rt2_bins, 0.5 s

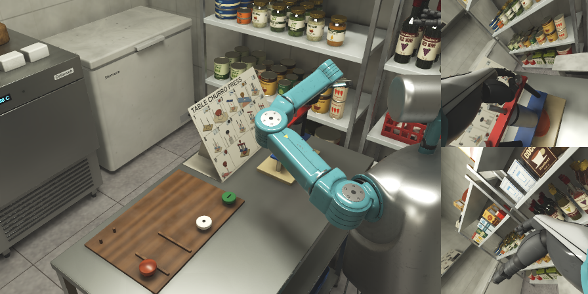R 500 -316 547, 86 50 3, 50 -86 -2, 96, tips 15 -12 123, 21 106 124, 4 106 125. L 587 18 231, 0 0 -100, -100 6 0, 0, tips 33 -78 95, 36 -119 117, 6 -41 64. Base. Camera -438 817 991, 74 -33 -59, -41 -91 0

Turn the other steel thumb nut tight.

0 128 128 128 128 128 128 0 128 128 128 128 128 128 128 128 128 128 119 128 128 128 128 255 128 128 128 125 131 130 128 128 128 128 128 128
